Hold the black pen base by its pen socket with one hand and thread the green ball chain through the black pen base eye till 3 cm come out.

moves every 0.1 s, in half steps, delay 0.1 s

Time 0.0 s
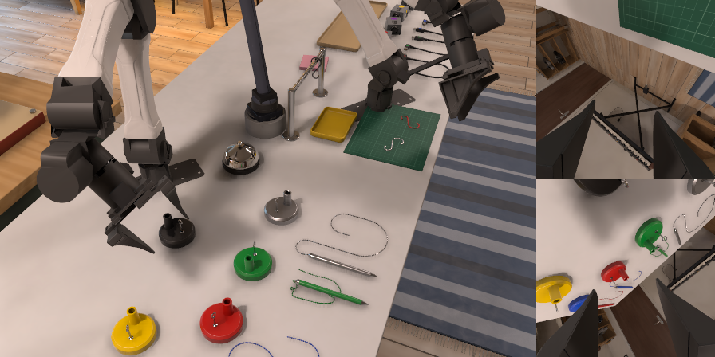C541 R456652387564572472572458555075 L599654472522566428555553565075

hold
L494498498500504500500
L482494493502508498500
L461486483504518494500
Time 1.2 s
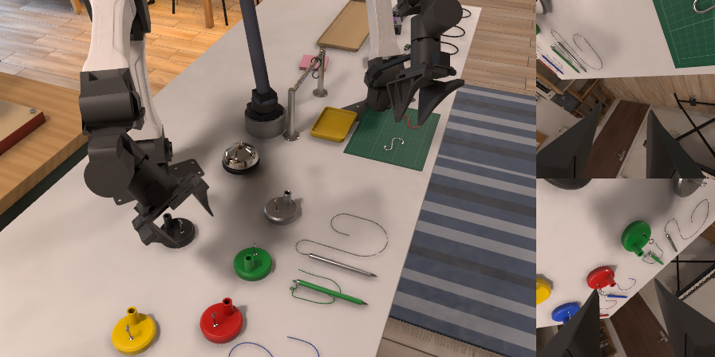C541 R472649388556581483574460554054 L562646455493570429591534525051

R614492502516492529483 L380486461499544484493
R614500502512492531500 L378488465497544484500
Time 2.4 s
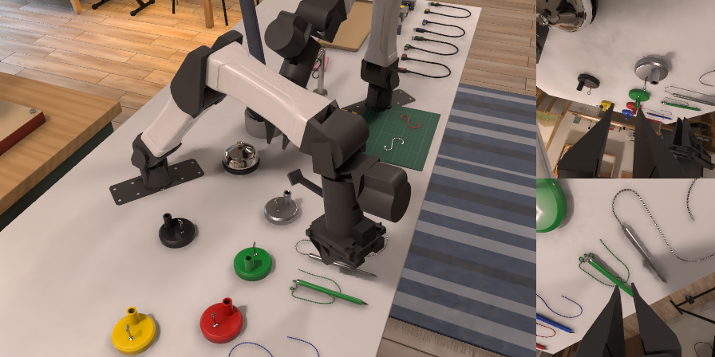C541 R523668385512598487578498562016 L492649444460571443586507449030

R506514498498500502500 L399540511493534491500
L421536506494528494500
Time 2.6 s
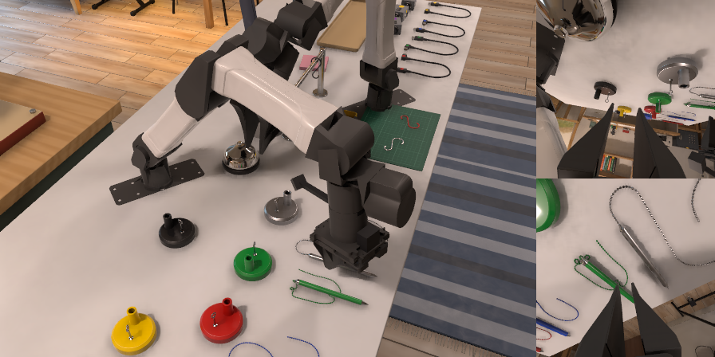C541 R524669385512598487578499562016 L482653445456571446579503439030

L448530504494518496500
L472518504496510498500
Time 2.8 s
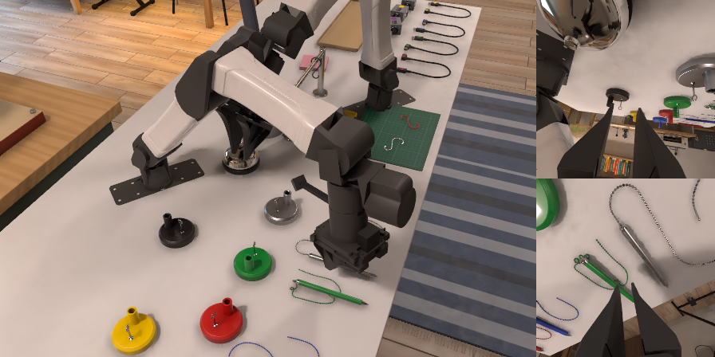C541 R524669385512598486578499562016 L477656445453571448575501434030

L484508503498506500500
hold
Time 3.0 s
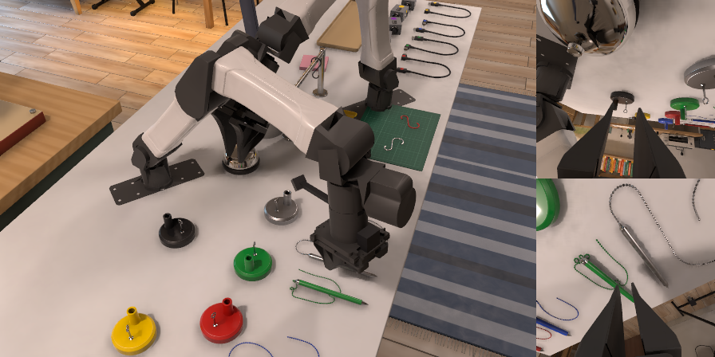C541 R524669385512598487578499562016 L476657446453571448574500433030

hold
R500508500
R502514498500502502500
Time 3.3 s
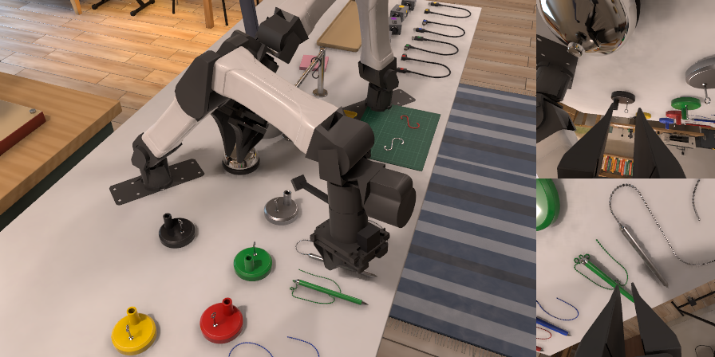C541 R524669384512598486578499562016 L476657446452571448574500433030

R506520496
R507526492500504500500
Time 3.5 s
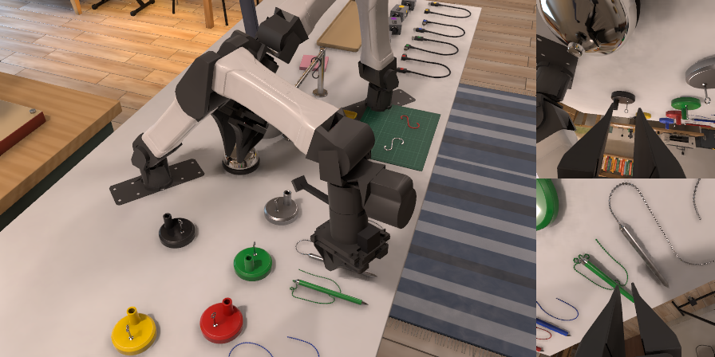C541 R524670384511598486579500562016 L476657446452571448574500433030

R509530493502506498500
R508530495500506498500
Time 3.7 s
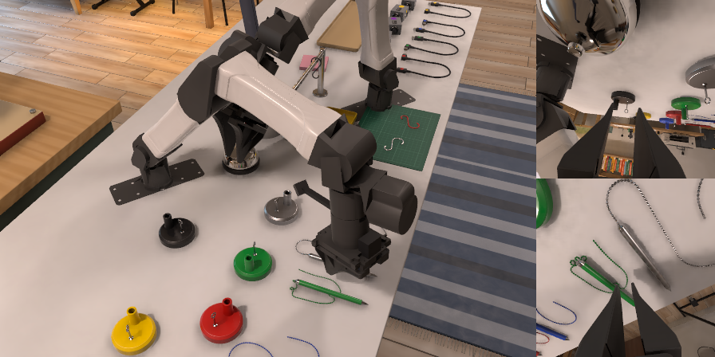C541 R525673383512598487580499560016 L476657446452571448574500433030

R504532496
R500532500
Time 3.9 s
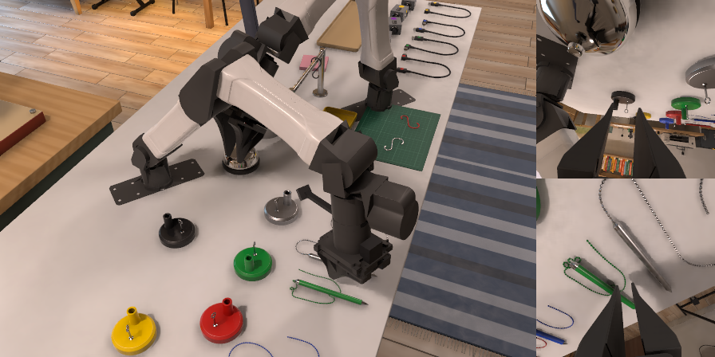C541 R526675383512598486580499559016 L476657446452571448574500433030

R500530500
R498526498
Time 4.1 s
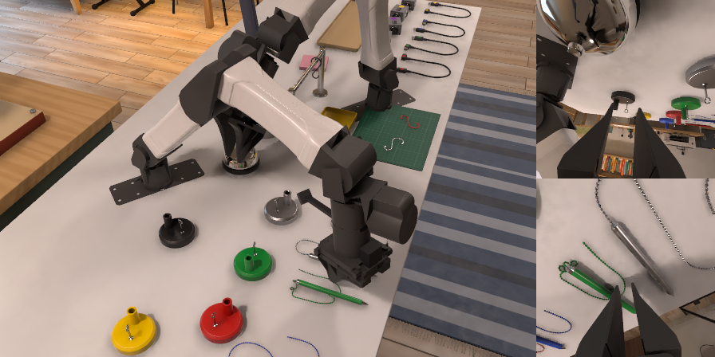C541 R526677383512598486580498560016 L476657446452571448574500433030

R498520498
hold
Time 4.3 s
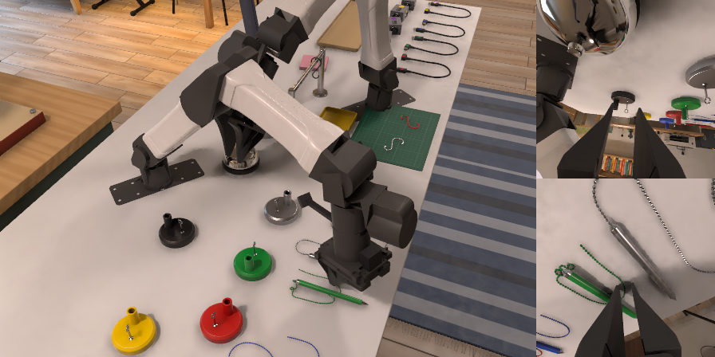C541 R526678383512598486580498560016 L476657446452571448574500433030

R496510500502502502490
hold
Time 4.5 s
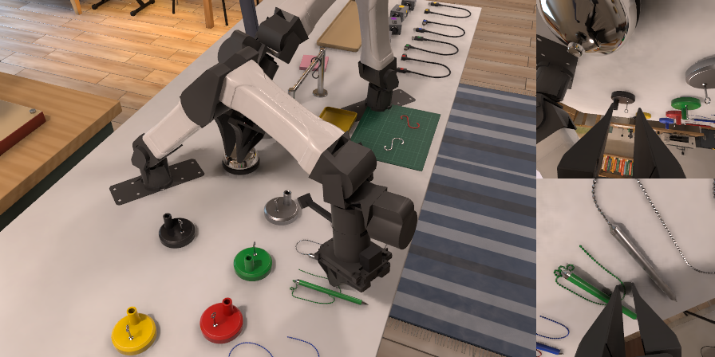C541 R526678383512598486581498559008 L476657446452571448574500433030

hold
hold
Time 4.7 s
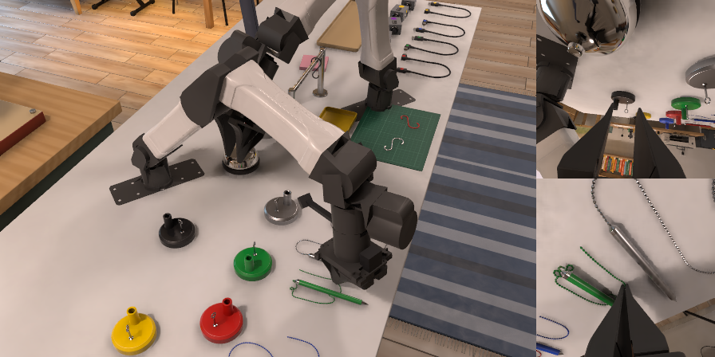C541 R526678383512598486580498559002 L476657446452571448574500433030

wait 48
R496506500
R496498500
R496482502
R498464502500502500500
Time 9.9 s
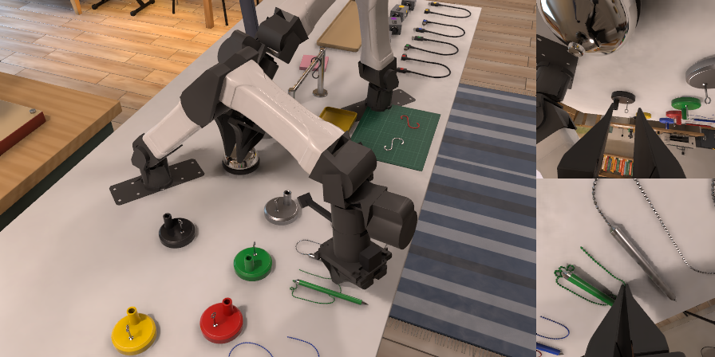C541 R526677383512598487580498559002 L476657446452571448574500433030

R494442502496502496500
R490422499490504493500
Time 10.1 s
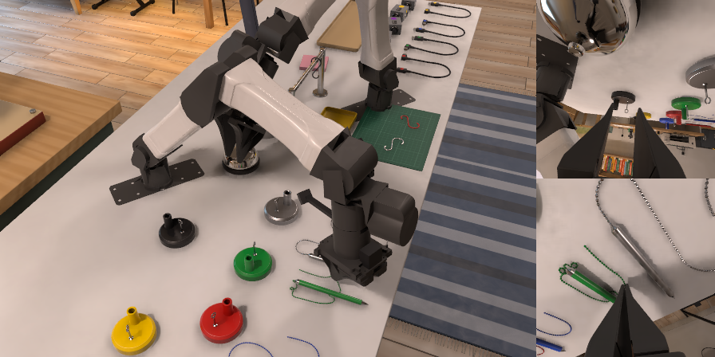C541 R526674384512598487581498559002 L476657446452571448574500433030

R486404499485504489500
R476398494483506487500
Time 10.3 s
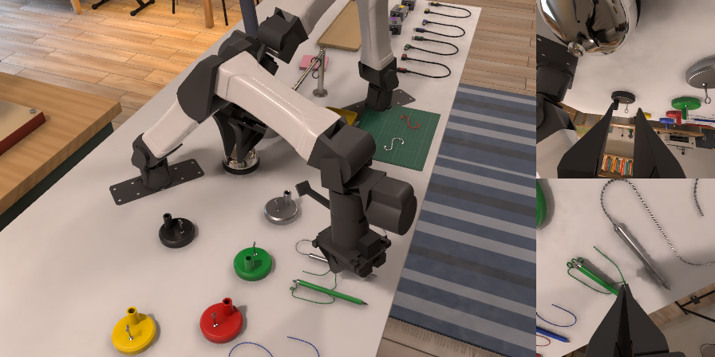C541 R525667384514598484581498558002 L476657446452571448574500433030

R472398498483504485500
R468404498485504487500 L494502498
